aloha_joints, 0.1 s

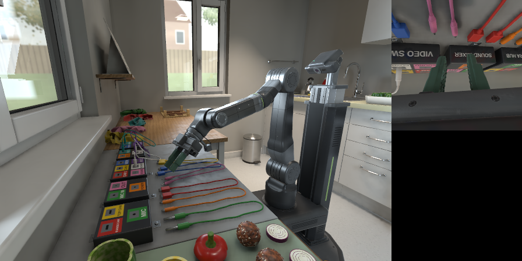R joints -14 16 87 8 30 170, 625 90 815, 70 24 -67, -33 94 0, 28. Torso joints 96. Base. Camera 712 714 1103, -27 -93 -25, -96 28 -2
[-0.243, 0.274, 1.522, 0.140, 0.520, 2.961, 0.25, 0.096, 0.000, 0.000, 0.000]

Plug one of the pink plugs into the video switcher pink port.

[-0.243, 0.306, 1.558, 0.159, 0.454, 2.939, 0.21, 0.096, 0.000, 0.000, 0.000]
